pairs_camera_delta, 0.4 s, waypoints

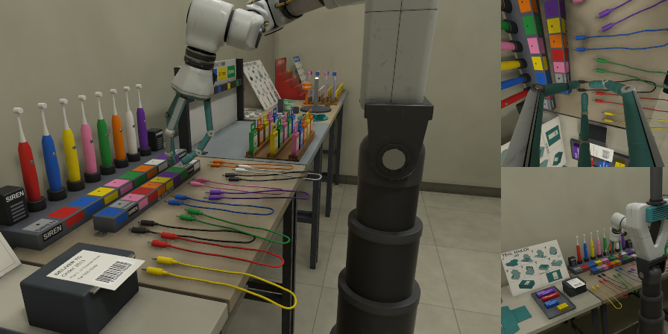R -160 -20 838, -28 88 38, 63 47 -62, 22, tips 0 -17 200, 15 9 200, -15 9 200. Base. Camera 391, -1 -95 -31

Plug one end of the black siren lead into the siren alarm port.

position x=-12 y=+64 z=-12 rotation rx=+14.2 ry=-27.3 rz=+3.0 grip=-1 thumb thumb_x=+0 thumb_y=+0 thumb_z=+0 index index_x=+0 index_y=+0 index_z=+0 middle middle_x=+0 middle_y=+0 middle_z=+0
